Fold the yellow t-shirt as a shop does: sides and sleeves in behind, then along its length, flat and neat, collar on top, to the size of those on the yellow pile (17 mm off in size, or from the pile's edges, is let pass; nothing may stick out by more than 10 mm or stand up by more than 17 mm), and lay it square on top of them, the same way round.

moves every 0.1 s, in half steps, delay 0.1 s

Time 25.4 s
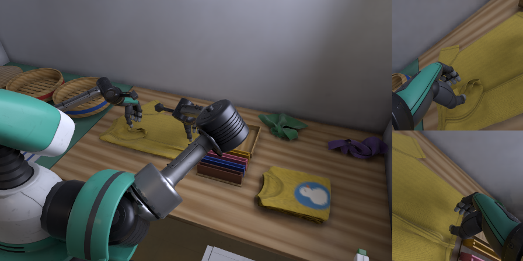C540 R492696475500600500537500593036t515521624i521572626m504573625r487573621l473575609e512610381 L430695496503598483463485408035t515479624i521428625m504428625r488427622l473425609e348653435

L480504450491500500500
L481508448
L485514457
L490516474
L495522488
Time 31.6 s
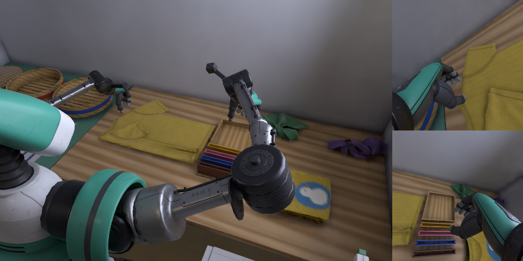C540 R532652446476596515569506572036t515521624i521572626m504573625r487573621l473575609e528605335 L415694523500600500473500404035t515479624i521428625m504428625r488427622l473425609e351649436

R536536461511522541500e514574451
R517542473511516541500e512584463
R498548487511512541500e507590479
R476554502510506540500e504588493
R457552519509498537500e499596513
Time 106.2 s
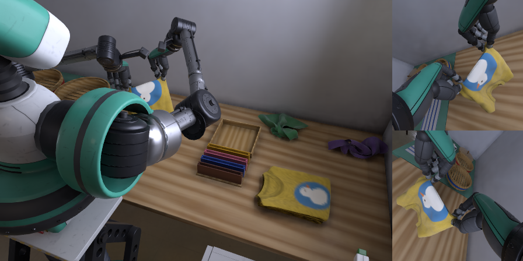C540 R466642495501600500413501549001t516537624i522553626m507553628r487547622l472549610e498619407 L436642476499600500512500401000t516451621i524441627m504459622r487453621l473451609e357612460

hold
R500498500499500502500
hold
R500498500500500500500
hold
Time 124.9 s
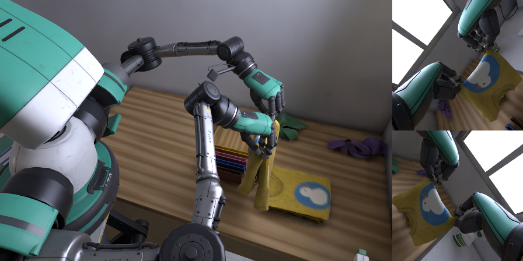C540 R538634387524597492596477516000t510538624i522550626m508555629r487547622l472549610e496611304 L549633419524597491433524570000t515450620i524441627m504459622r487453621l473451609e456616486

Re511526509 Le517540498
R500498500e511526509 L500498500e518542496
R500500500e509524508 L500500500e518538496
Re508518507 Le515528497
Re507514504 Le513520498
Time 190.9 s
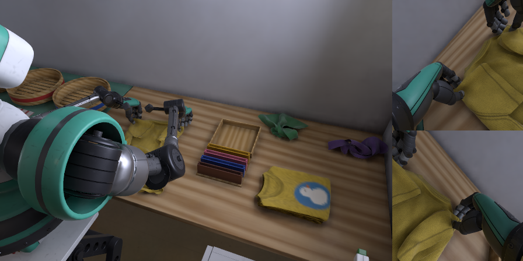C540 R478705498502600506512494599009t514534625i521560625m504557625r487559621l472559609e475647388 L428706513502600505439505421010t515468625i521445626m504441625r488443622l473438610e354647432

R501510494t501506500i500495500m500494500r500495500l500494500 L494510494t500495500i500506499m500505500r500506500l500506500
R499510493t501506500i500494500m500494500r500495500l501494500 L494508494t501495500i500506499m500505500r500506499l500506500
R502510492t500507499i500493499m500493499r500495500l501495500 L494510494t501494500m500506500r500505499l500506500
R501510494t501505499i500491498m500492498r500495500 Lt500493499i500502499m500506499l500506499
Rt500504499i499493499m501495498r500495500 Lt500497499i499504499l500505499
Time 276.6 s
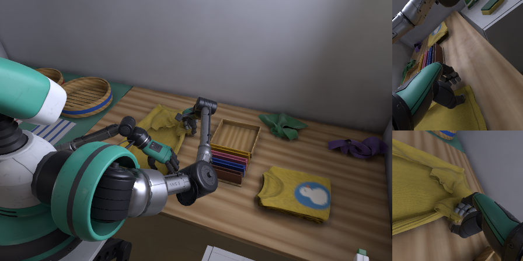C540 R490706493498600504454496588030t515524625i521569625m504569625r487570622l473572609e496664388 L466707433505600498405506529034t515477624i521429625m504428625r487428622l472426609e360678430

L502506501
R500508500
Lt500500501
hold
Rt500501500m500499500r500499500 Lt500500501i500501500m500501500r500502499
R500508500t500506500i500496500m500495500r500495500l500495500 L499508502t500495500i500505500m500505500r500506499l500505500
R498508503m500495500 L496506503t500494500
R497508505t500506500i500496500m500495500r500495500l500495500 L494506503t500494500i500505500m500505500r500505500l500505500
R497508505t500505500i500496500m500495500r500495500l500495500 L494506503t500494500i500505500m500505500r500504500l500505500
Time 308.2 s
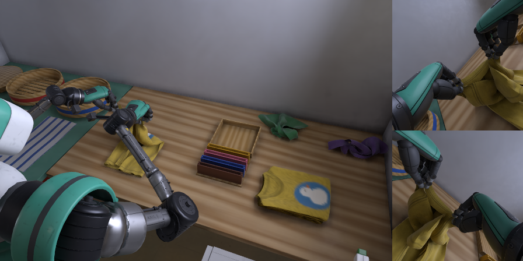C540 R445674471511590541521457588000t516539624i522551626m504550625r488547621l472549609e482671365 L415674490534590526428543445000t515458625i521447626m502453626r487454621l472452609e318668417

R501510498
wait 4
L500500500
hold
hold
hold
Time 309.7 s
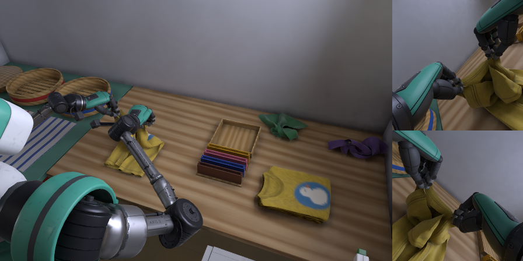C540 R447677469509589544516455588000t516539624i522551626m504550625r488547621l472549609e485672360 L417677487533590529431544443000t516458625i521447626m502453626r487454621l472452609e318671414

R518508480503490499500 L511506467504490497500
R515510477504490497500 L511508467505490498500
R516508475504492497500 L510508466505490498500
R515508474504492497500 L509508464504490497500
R515510474505490498500 L508510465504492497500
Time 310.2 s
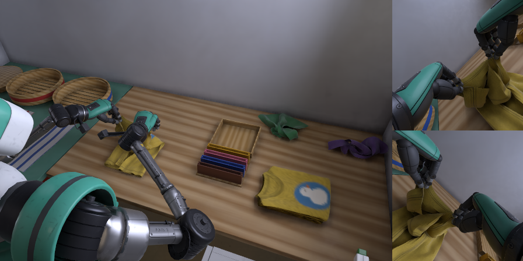C540 R451679463507588547507452588000t516539624i522551626m504550625r488547621l472549609e492671351 L420679478532588536437548438000t516458625i521447626m502453626r487454621l472452609e320677407

R512510475505492498500 L508510465505492498500
R509510475504494497500 L505510466505492498500
R508510477504494497500 L504510468504494497500
R507508479503494499500 L504510472503496499500
R505508480503496499500 L502508476503496499500
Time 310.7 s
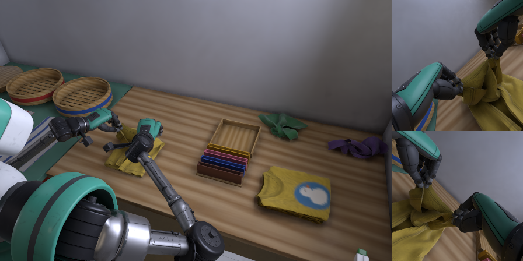C540 R454682457505586551500449586000t516539624i522551626m504550625r488547621l472549609e497670342 L421682469531586541443552436000t516458625i521447626m502453626r487454621l472452609e321683399

R503506483503496499500 L502506480503496499500
R501504489 L500502488
hold
hold
L500500500
hold
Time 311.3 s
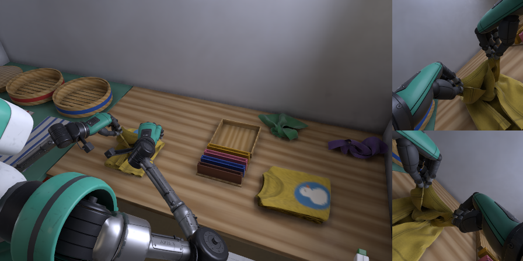C540 R454683454504585553498447585000t516539624i522551626m504550625r488547621l472549609e499669337 L422683466530585543444553436000t516458625i521447626m502453626r487454621l472452609e321686395

R498500492 L496500491501500498500
R493502484503500499500 L493500484503500499500
R489502478505500498500 L488502480503500499500
R488504477 L486504476504500497500
R486506476504500497500 L484508475504500497500
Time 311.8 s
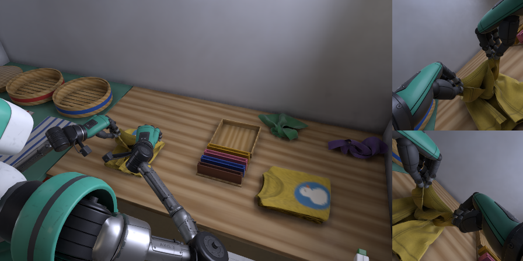C540 R453683451505584555498446584000t516539624i522551626m504550625r488547621l472549609e499670335 L420683463531584544444554437000t516458625i521447626m502453626r487454621l472452609e320686393

R485508473505500498500 L484510475505498498500
R485510473505500498500e497506477 L486512476505498498500
R486514476505502498500e497506477 L487512474505500498500
R486516476505500498500e492508477 L486514476505500498500
R487518479506500497500e491510475 L487516479506500497500
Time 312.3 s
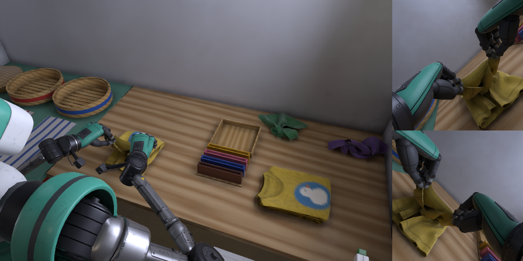C540 R449686444506581558497442581000t516539624i522551626m504550625r488547621l472549609e498672329 L416686456532581549445558440000t516458625i521447626m502453626r487454621l472452609e314687384

R488520480506500497500e489512475 L487520481506500497500
R487522481505500498500e486512476 L486522483505500498500
R490524485505500498500e487512479 L488524484505500498500
R491524488505500498500 L491524488505500498500
R492522489505500498500 L491522491505498498500
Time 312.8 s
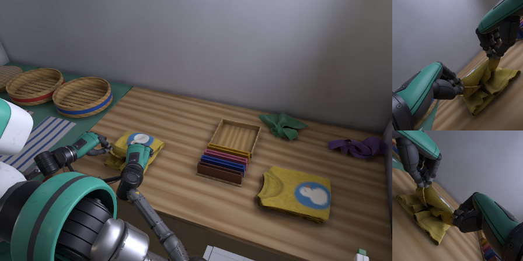C540 R446693439508577563496437578000t516539624i522551626m504550625r488547621l472549609e494676321 L413693451534577553446563444000t515458625i521447626m502453626r487454621l472452609e309687373

R493516492504500497500 L495518493504498497500
R497510494 L497510496
R499504497 L498502499
hold
hold
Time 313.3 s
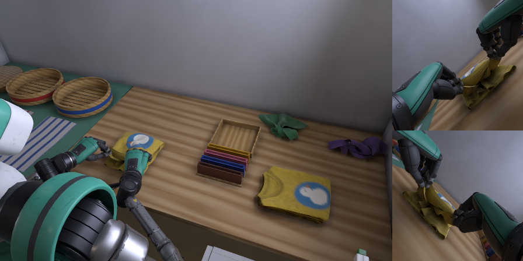C540 R445695438509576564495436577000t516539624i522551626m504550625r488547621l472549609e492677319 L412695450535576555448564444000t515457624i521447626m502453626r487454622l472452609e309688369

hold
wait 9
R498502495 L497502494
R496502491 L494504490
R495504488 L493504487
R495508488 L495506488e491496492
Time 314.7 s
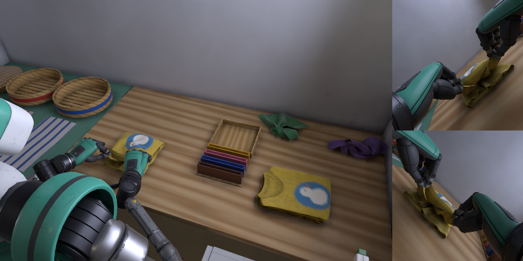C540 R444695437509576564495436577000t516539624i522551626m504550625r488547621l472549609e492677319 L411696449535576555448564444000t515457624i521447626m502453626r487453622l472452609e309688368

R496512491502500501500 L496512491503500499500e492496489
R497514494503500499500 L496514495e497498485
R497514496503500499500 L497514498e503502483
R499514497 L499514497503500499500e503502486
Le502502492
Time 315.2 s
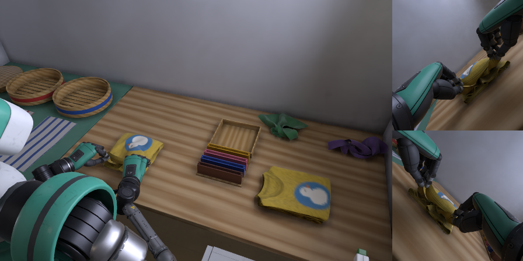C540 R443699435509575566495435575000t516539624i522551626m504550625r488547621l472549609e490678316 L410699447535575556448566446000t515457624i521447626m502453626r487453622l472452609e308687364

R500502500 L500502500
hold
hold
Rt504534483i497479490m501491495 L500498500t504467482l500499500
R499498497t502522490i498491496m500500498r499508502l498507501 L500498500497500501500t502480490i499511495m502501497r499492501l498493502
Rt500496498i499511500m499518501r499520502l497518502 Lt500508499i500490500m501483501r499481502l498480502
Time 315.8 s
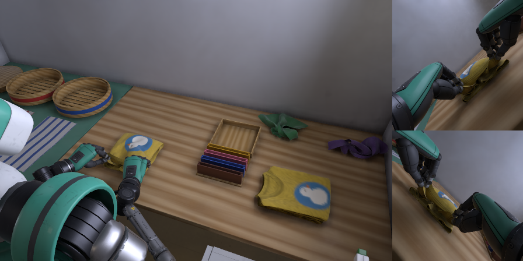C540 R443700435509575566495435575000t516539624i522551626m505550625r488547622l472549609e490678315 L411700447535575556448566446000t515457624i521446626m502453626r487453622l472451609e308687363

R500498500497500501500t499477501i500526500m499530502r499531501l500530500 L500496500t499527501i499481500m500472501r499472502l500474501
R500496500t500472501m500524500r500522500 L499496497497500501500t499532501i499479499m501477500r500476499l502476498
Rt500479501i500519499m500513498r501509498 Lt500523501i499482499m502486499r501487498
R500498500497500501500i500507499m500503498r501505498l501505499 Lt500508499i500491499m501492499r501493498l501493499
R500498500t500499500 L500498500499500502500
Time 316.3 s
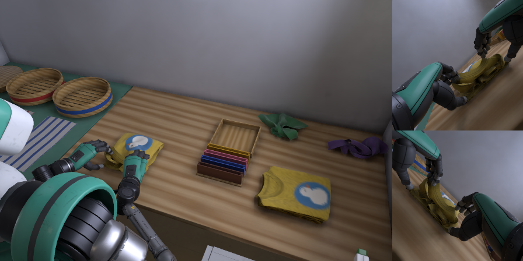C540 R443699435508576564495436577050t515514624i521579625m504579625r487577622l472581610e491678316 L410699447535576555447564444049t515486625i521421625m504423625r487422622l472419609e307687365

L500496500497500501500
R499498497r500501500
R499496497497500501500 L498498499497500501500
hold
R500498500497500501500 L501498498
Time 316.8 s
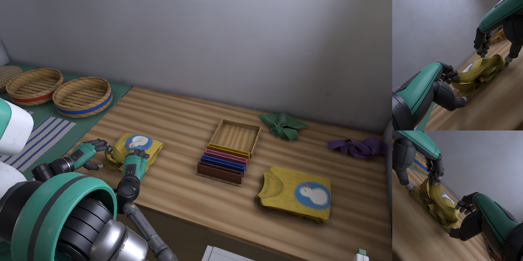C540 R443699434508577563495437578050t515514624i521579625m504579625r487580621l472582609e491677316 L410699447534577553447563443050t515486624i521421625m504420625r487420621l472418610e307687366

R500498500 L501498498499500502500
hold
hold
hold
R497494496t500494500i500505500m500506500r500505500l500506500 L499494497498500499500t500505500i500495500m500495500r500495500l501495500
R497488494497502501500t500490500i500510500m500510500r500510500l500510499 L497488496497502501500t500510500i500490500m500490500r500490500l501491499
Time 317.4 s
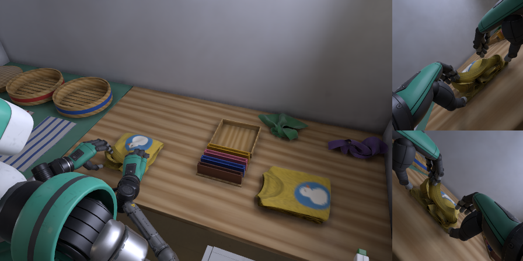C540 R443698434508578562496438578050t515514624i521579625m504579625r487580621l472582609e492677317 L410698446534578553447562443050t515486624i521421625m504420625r487420621l472418610e306687367

R497484494496502503500 L496482495497502501500
R497482496496500503500 L497480496495502502500l500496499
R499478497495500502500 L499480497494500503500m500499500
R499478497492502502500 L499480497494502503500
R498478499489502503500 L498480499491502504500
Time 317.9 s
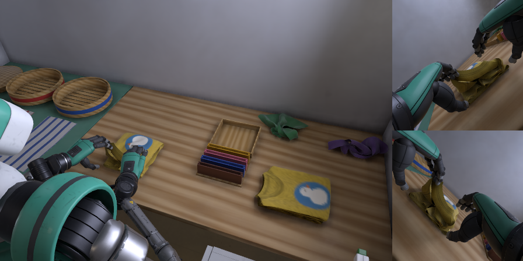C540 R442694433507580559498441581069t515505624i521589625m504589625r487590621l472592608e493676319 L410694445533581549445559440069t515495624i521411625m504411625r487410621l472409608e304685372

R499478502488502505500 L499478502488502505500
R500476504485502506500 L502476505485502506500
R501474510483502506500 L505474512483502506500
R505476516479502509500e512488548 L505476519479502509500
R507480520476502510500e510486552 L508480523476502510500
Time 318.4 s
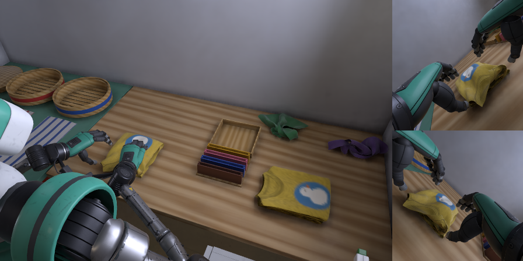C540 R442688434505587549502451587069t515505624i521589625m504589625r487590621l472592608e495675325 L410688446530587539442550435070t515496624i521411625m504411625r487410621l472409608e305684381

R507486520477500508500e505490544 L509486521479502509500
R506494517480500507500e500496537 L506494517482502508500
R507502516484500507500 L505502516484502507500
R506508515485500506500 L505508516484500507500
R506510515488500505500 L506512515485500506500
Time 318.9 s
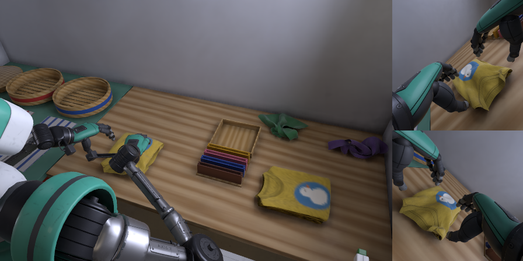C540 R444686438498595532505468595070t515505624i521589625m504589625r487590621l472592608e496673336 L411686451524595522438532429070t515496624i521411625m504411625r487410621l472409608e312682394

R504512514488500505500 L506514515488500505500
R505516512491500504500 L505514512491500504500
R504514509494500503500 L504514509494500503500
R502508505496500503500 L502510505
L499504502497500501500
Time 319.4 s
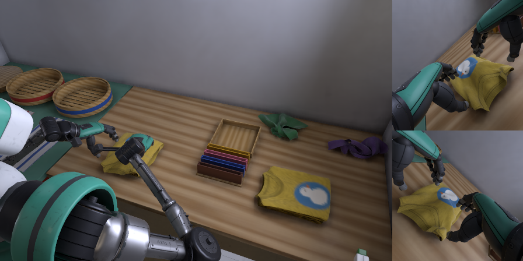C540 R445690441494597522507479597070t515505624i521589625m504589625r487590621l472592608e495673340 L413690454519597511437521426070t515496624i521411625m504411625r487410621l472409608e316682398

hold
L500498500
hold
Rt516506501i500509499m500504501
Rt544532494i502525493m500519501r500509500l499503499
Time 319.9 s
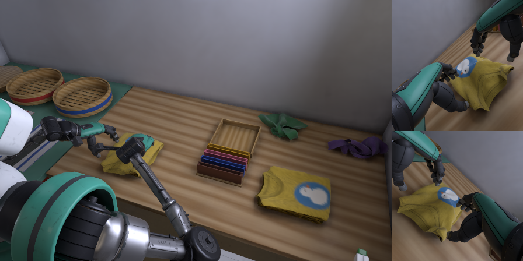C540 R445690441493597522507479598070t519506625i521592625m504590625r487590621l472592608e495673340 L413691454519598510437520425070t515496624i521411625m504411625r487410621l472409608e316682399

Rt554557478i504541482m500543493r498529495l496510496
Rt536574460i505540477m500551482r497539488l492521487
Rt498570456i503523484m501537481r496540479l490526480
Rt484544470i501510492r497525483l493518484
Rt484519488i501506493m500509492r498513488
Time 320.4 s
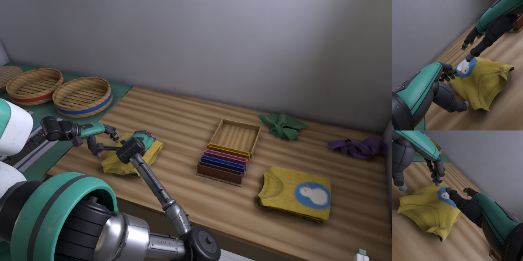C540 R445690441493597522507479598031t565598577i526639602m504647608r483640603l462617592e495673340 L413690454519598510437520425070t515496624i521411625m504411625r487410621l472409608e316682399

Rt491506497m500506494r499505495l498504495
R500500500i500500499
R497506505503502499500i500499500l499504496 L493498505502502501500
R494512510506504497500i500503496r500500499l499504494 L487496511502506501500
R489516515507506495500r500499500 L483494514502508501500
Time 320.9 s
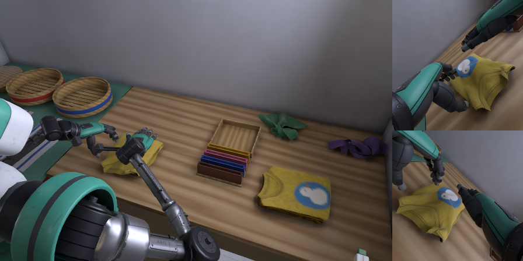C540 R445691442494597523507477597027t556604574i526639603m504653602r482645598l461620589e494673340 L412690455519598511436521426070t515496624i521411625m504411625r487410621l472409608e316682399

R487518518509508496500 L481492517502510501500
R487520520512508495500 L478492520503512502500
R488522521512510495500r500501500 L477492521503512502500
R487524523512510495500 L476492523503512502500
R486524522513510493500i500499500 L474492522503514504500
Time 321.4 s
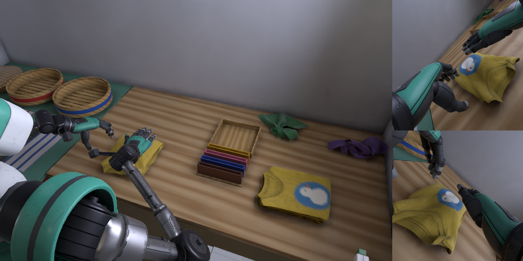C540 R442697448500595532514468594028t556604574i526641601m504653602r482646597l461620588e488678341 L406688460519598511428521434070t515496624i521411625m504411625r487410621l472409608e311678401

R486524522513510493500i501503496 L474492522503512504500
R487522523512510495500 L475492520502512501500
R488522521512508495500 L478492520502512501500
R487520518512508495500 L480492519502510501500
R489518515509506496500i500499500 L482494515502510501500
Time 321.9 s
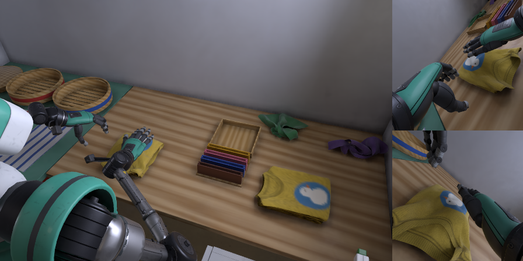C540 R439703454508590542520457588028t556604574i527641601m504653602r482645598l461620588e480683343 L400686466518598511421521443070t515496624i521411625m504411625r487410621l472409608e305673403

R492514514506506497500i500503496 L484494512502508501500
R495506509505504498500 L492496507502504501500
R499502502 L498498503
hold
hold
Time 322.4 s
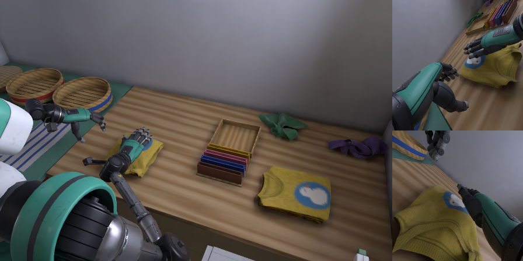C540 R437705456511588546522453585028t556604574i526641600m504653602r482645598l461620588e476685344 L397685468518598512418521447070t515496624i521411625m504411625r487410621l472409608e303670404

Ri500499500
Ri500503496
L499502497
hold
hold
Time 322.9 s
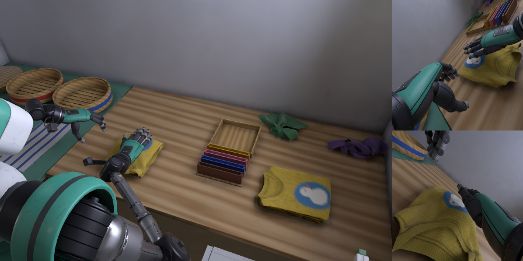C540 R437705456511588546522453585028t556604574i526641601m504653602r482645598l461620588e476685344 L397686468518598511418521447070t515496624i521411625m504411625r487410621l472409608e303671404

Ri500499500
Ri501503496
hold
R500504500
R501510503i500503496
R501518503i500499500e503498502
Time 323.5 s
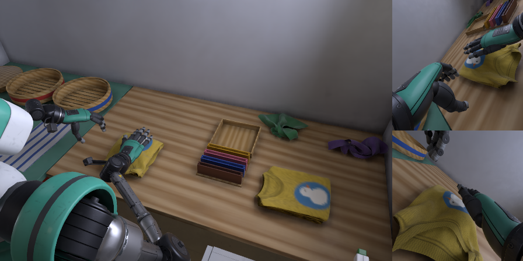C540 R437706456511588546522453585028t556604574i527641600m504653602r482645598l461621588e476685343 L397686468518598512418521447070t515496624i521411625m504411625r487410621l472409608e303671404

R501524503501500498500i500503496
R501526503
R501526503
R501526503502500501500
R501522503i500499500
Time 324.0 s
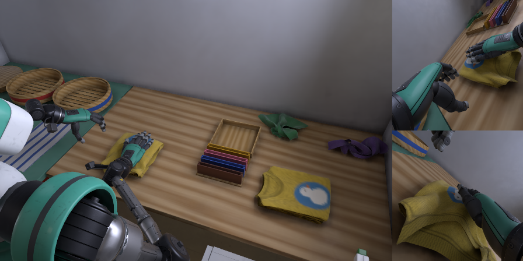C540 R438712457512588546521452585028t556604574i526641600m504653602r482645598l461621588e476686343 L397686468518598512418521447070t515496624i521411625m504411625r487410621l472409608e303671404

R501514503i500503497
R502506501
hold
Ri500500499
Ri500500499
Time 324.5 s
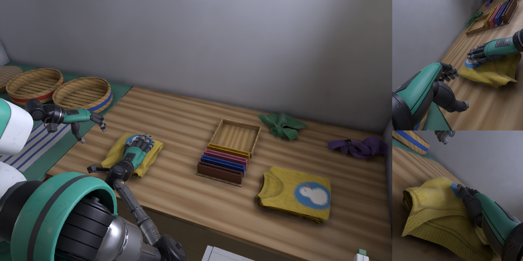C540 R438715458512588547522452585029t556604574i526643598m504653602r482645598l461621588e475686343 L397686468518598512418521447070t515496624i521411625m504411625r487410621l472409608e303671404

R500502500i500500499
R500506500i501503496
R500510500
R500510500
R500512500
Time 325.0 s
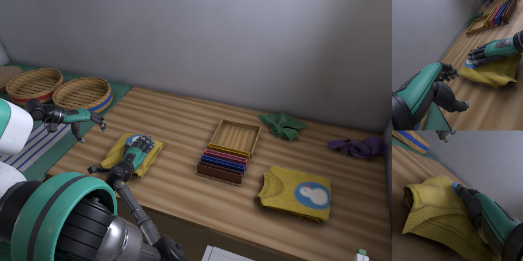C540 R438716458512588547522452585028t556604574i527640601m504653602r482645598l461621588e474686343 L397686468518598512418521447070t515496624i521411625m504411625r487410621l472409608e303671404

R498512499i500503496
R498512499
R500510500
R500510500
R500512500
